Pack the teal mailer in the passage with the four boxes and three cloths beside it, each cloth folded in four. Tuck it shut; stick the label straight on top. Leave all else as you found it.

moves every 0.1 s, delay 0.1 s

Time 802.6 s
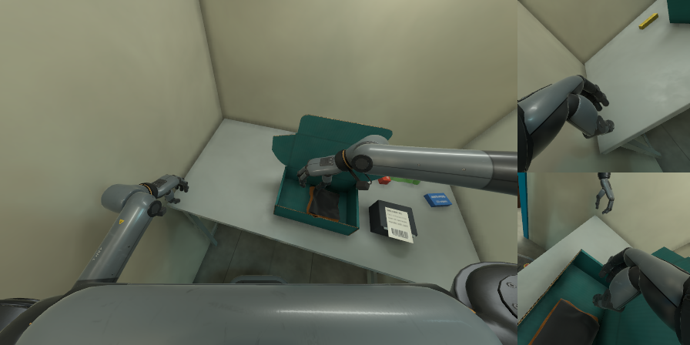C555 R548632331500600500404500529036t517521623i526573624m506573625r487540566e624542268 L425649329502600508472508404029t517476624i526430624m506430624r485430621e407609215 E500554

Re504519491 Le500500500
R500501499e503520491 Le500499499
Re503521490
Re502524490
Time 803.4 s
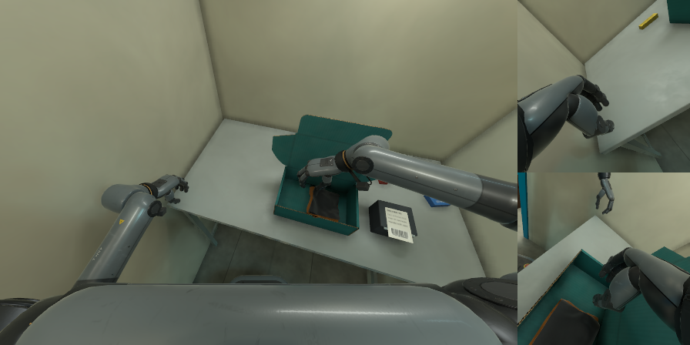C555 R548632331500600500404500529036t517521623i526573624m506573625r487540566e626562260 L425649329502600508472508404029t517476624i526430624m506430624r485430621e407609215 E500554

Re492539487
Re489540488
R500500500499500500500e485541489
R500501500e480543489
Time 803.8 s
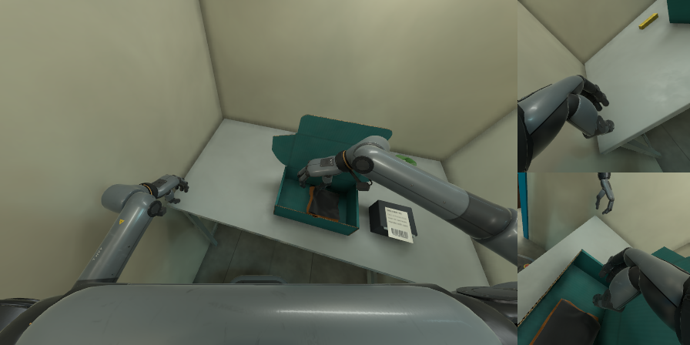C555 R548632331500600500404500529036t517521623i526573624m506573625r487540566e623577254 L425649329502600508472508404029t517476624i526430624m506430624r485430621e407608215 E500554

Re482535491
hold
hold
hold
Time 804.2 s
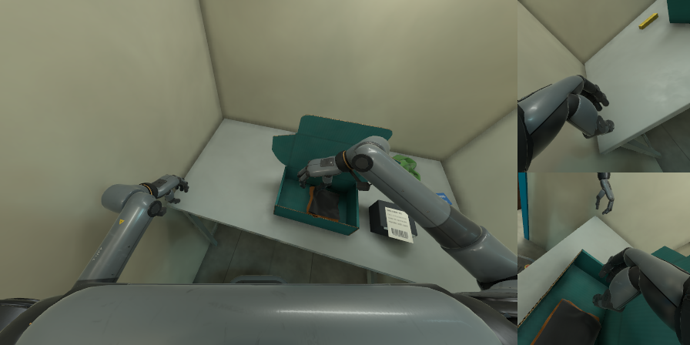C555 R548632331500600499404500529036t517521623i526573624m506573625r487540566e616591250 L425649329502600508472508404029t517476624i526430624m506430624r485430621e407609215 E500554

R517495495500503500500
R534490490500507500500
R541488487500509500500e511486467
R541488487500509500500 L501499499
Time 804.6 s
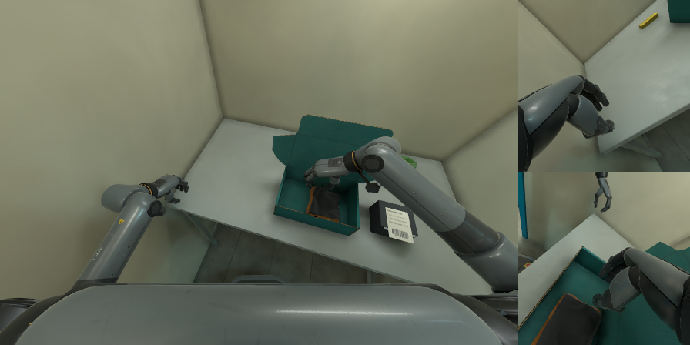C555 R555630329500600500406500534036t517521623i526573624m506573625r487540566e620588244 L425649329502600508472508404029t517476624i526430624m506430624r485430621e407608214 E500554

R541488488500509500500
R540489489500508499500
R540490489499508499500
R540492490499509500500t500499500i500501500m500501500
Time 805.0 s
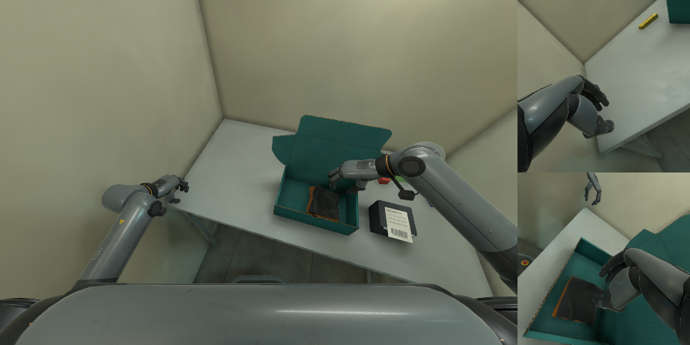C555 R572625324500600500411500546036t517521623i526573624m506573625r487540567e622583231 L425649329502600508472508404029t517476624i526430624m506430624r485430621e407609215 E500554

R540494490500512500500
R540497491501515500500t500498500i500502500m500502500
R540499492501517501500t500498500
R539500493501517501500t500497500i500502500m500502500
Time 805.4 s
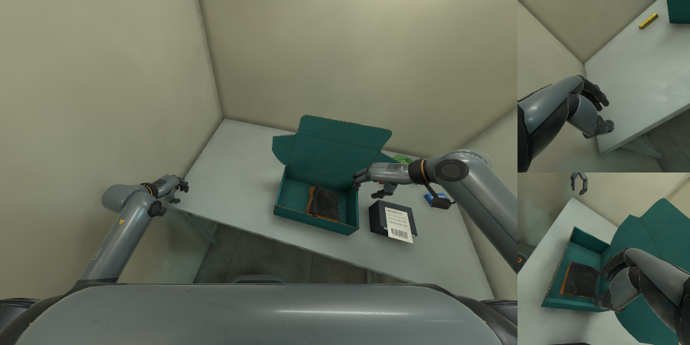C555 R590622320499600501421499561038t517520623i526574624m506574625r487540567e621581219 L425649329502600508472508404029t517476624i526430624m506430624r485430621e407609215 E500554

R539501493501516500500
R539501493501516500500t500498500m500502500
R539501493501516500500i500501500m500501500
R540501493501517500500t500498500i500502500m500502500
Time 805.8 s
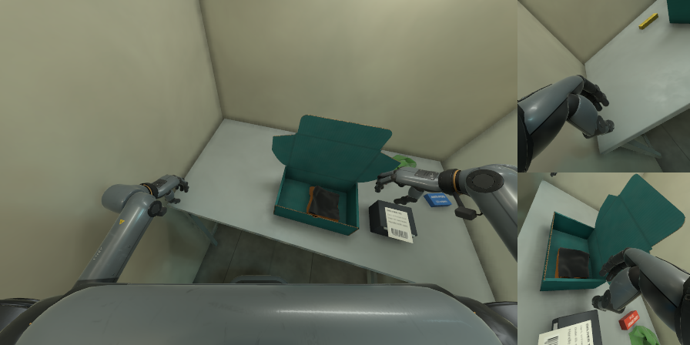C555 R607622317498600503438496578042t516517623i526576624m506576625r487540567e617583210 L425649329502600508472508404029t517476624i526430624m506430624r485430621e407609215 E500554

R539501493501517500500m500501500
R539501493502517501500t500498500i500502500m500502500
R539501492502516501500
R539501493501516500500t500498500i500502500m500502500
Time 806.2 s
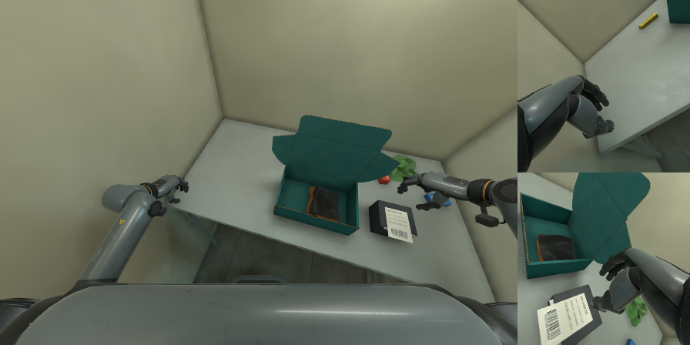C555 R624623315498600506460494591046t516516623i526578624m506578625r487540567e614584205 L425649329502600508472508404029t517476624i526430624m506430624r485430621e407609215 E500554

R537501497501517500500
R534502504501516500500
R531503514501514500500
R528503524500512500500
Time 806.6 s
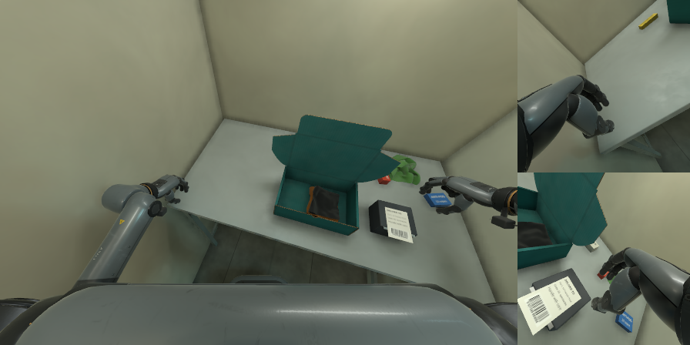C555 R640623314498600508483492598049t516514623i527580624m506580625r487540567e613586205 L425649329502600508472509404029t517476624i526430624m506430624r485430621e407609215 E500554

R525504532500512499500
R523505536500512499500
R521505538500511499500
R521504539501511499500
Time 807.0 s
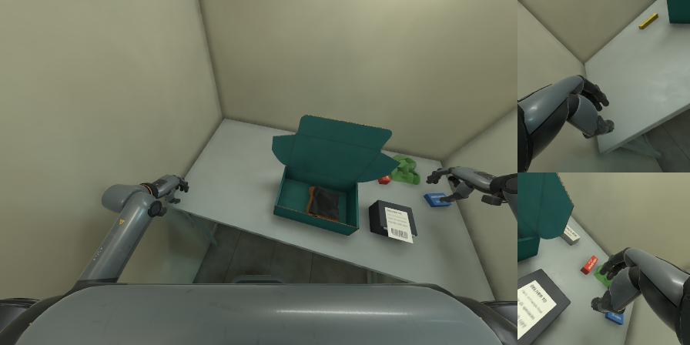C555 R651625326499600508502492600049t516514623i527580624m506580625r487540566e617586217 L425649329502600508472508404029t517476624i526430624m506430624r485430621e407609214 E500554

R522504539501512499500
R521504538500512499500
R519504534500511499500
R516503529500511499500
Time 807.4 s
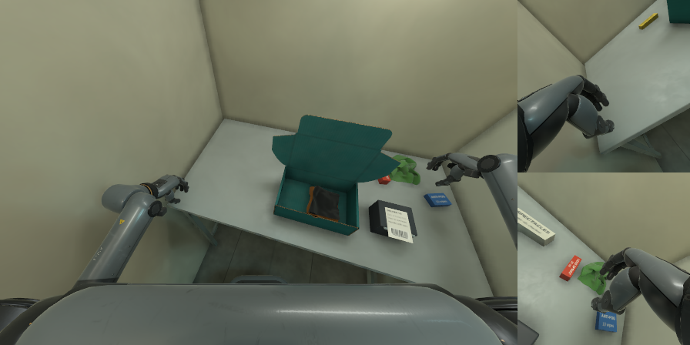C555 R661627342501600508519492598049t516514623i527580624m506580625r487540567e620587234 L425649329502600508472508404029t517476624i526430624m506430624r485430621e407609215 E500554

R511502521501507499500
R506501513
R502500506
hold
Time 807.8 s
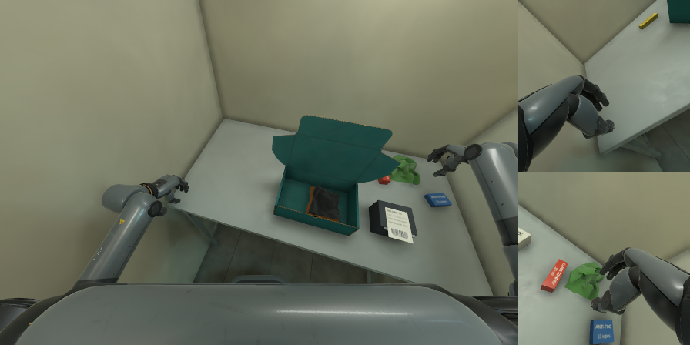C555 R666628352502600508529492595049t516514623i527580624m506580625r487540567e620587244 L425649329502600508472508404029t517476624i526430624m506430624r485430621e407609214 E500554

R500500500
hold
hold
hold
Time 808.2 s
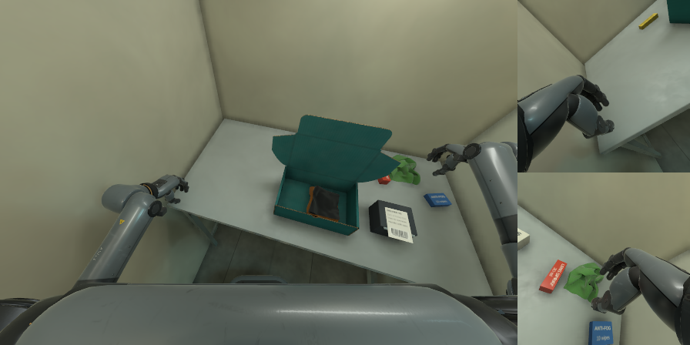C555 R666628352503600508529491595049t516514623i527580624m506580625r487540567e620587245 L425649329502600508472508404029t517476624i526430624m506430624r485430621e407609215 E500554

R500501500
R500504500e502502500 L500499500e499504500
R500508500e502506499 Le498508500
R500512500e501512500 Le497511501
R500514500e500515500 Le496513502
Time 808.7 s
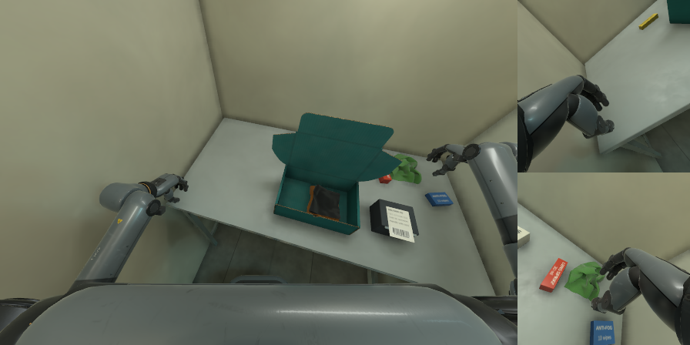C555 R666628352503600508529491595049t516514623i527580624m506580625r487540567e620586245 L425647329502600508472509404029t517476624i526430624m506430624r485430621e407608215 E500554

R500517500e500518500 Le495516502
R500518500e500519500 Le495517503
R499518500e500519500 Le495517503
R499517500e500518500 Le495516503
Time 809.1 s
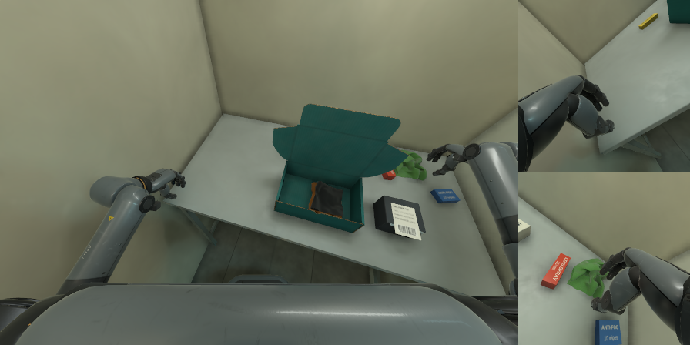C555 R667628352503600508529491595049t516514623i527580624m506580625r487540567e620585245 L425639329502600508472509404029t517476624i526430624m506430624r485430621e405606216 E500554

R500516500e500516500 L500500500e495514503
R500513500e500513501 Le496512503
R500509500e500510501 Le498509502
R500505500e500505500
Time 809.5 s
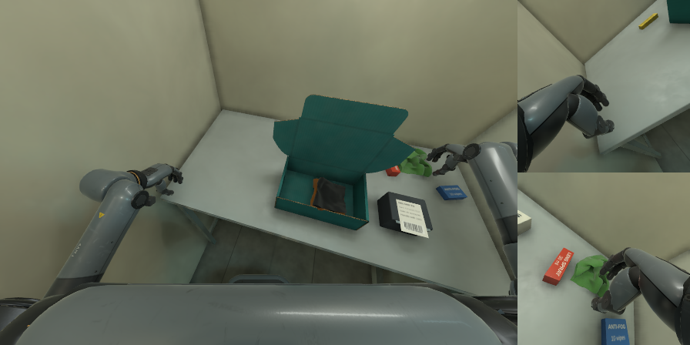C555 R666628352502600508529491595049t516514623i527580624m506580625r487540567e620586245 L425632329502600508472509404029t517476624i526430624m506430624r485430621e403606217 E500554

hold
hold
hold
R501505506499505500500t500501500i500499500m500499500
R501511513497510501500t500502500i500497500m500497500 L500501499
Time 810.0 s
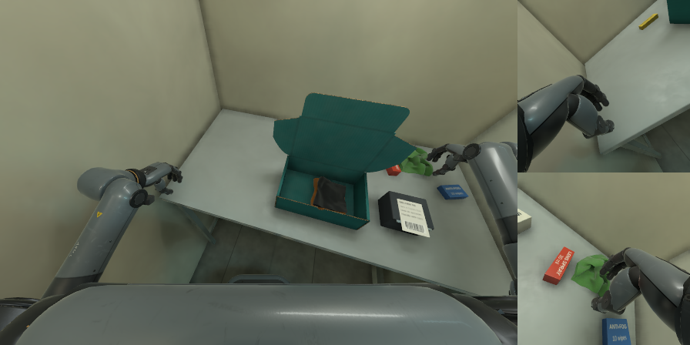C555 R666628352503600508529491595049t516514623i527580624m506580625r487540567e620586245 L425631330502600508472509404029t517476624i526430624m506430624r485430621e403606217 E500554

R501513517497511501500t501504500i500499500m500498499
R501513517497511501500t501508499i500497500m500496499r500500498
R501513515498512501500t500501500i500500501m500499500r500500501
R501513515498512501500t500504500i500497500m500497500r500500499
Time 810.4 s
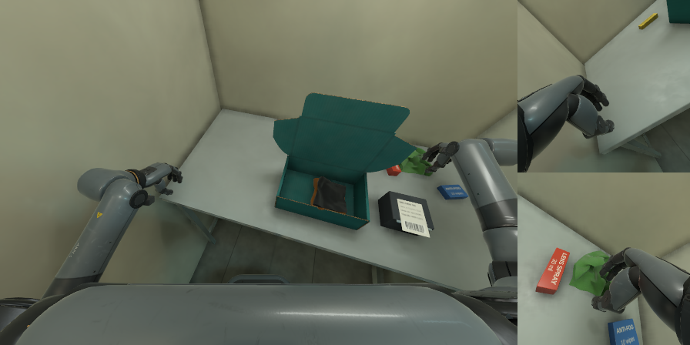C555 R667633358502600504543496590043t517518623i526578624m506577624r487540566e618588253 L425632329502600508472508404029t517476624i526430624m506430624r485430621e403606217 E500554

R502513515497511501500t500500501i500498500m500499501r500500501
R501513515498510501500t500502500m500499500
R501513511499507500500t500508499i500495499m500496499r500500499
R500514507t500499500i500498500m500499500r500500501
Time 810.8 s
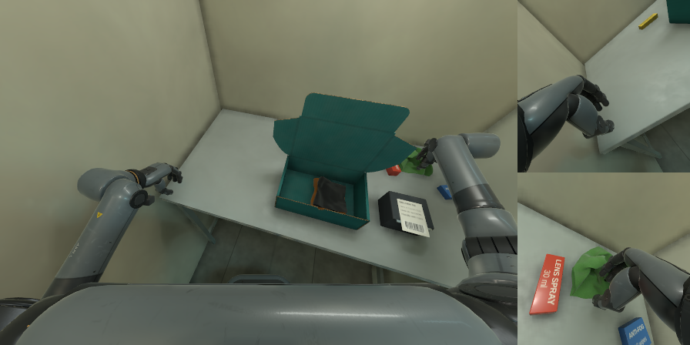C555 R668639365500600500558500582039t517520624i526576625m506575625r487540566e613589264 L425632329502600508472509404029t517476624i526430624m506430624r485430621e403606217 E500554

R500514504
R500514503r500500501
R500508503i500501500
hold
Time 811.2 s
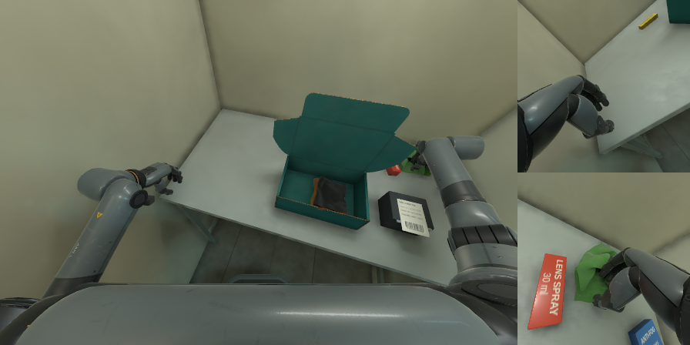C555 R668645368500600500560500580037t517520623i526574625m506574625r487540567e611589269 L425632329502600508472509404029t517476624i526430624m506430624r485430621e403606217 E500554

hold
hold
hold
hold
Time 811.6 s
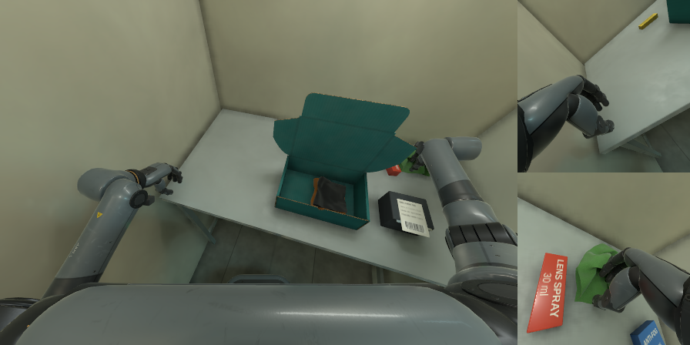C555 R668645368500600500560500580038t517519624i526574624m506574625r487540567e610590270 L425632329502600508472509404029t517476624i526430624m506430624r485430621e403606217 E500554

hold
R501500499
hold
hold
hold
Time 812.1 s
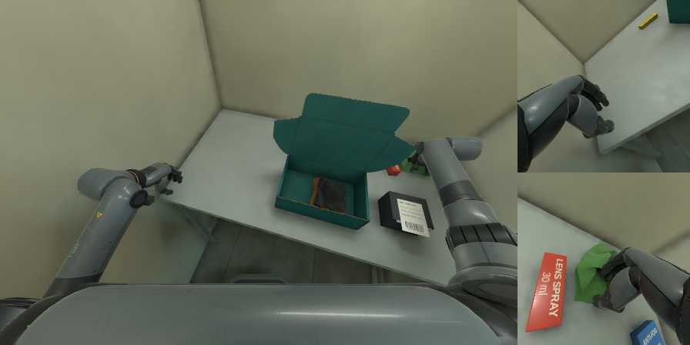C555 R668646368500600500560500580038t517519624i526574624m506574625r487540567e610590269 L425632329502600508472509404029t517476624i526430624m506430624r485430621e403606217 E500554

R499506501
R498510502
R498509502
R499506501
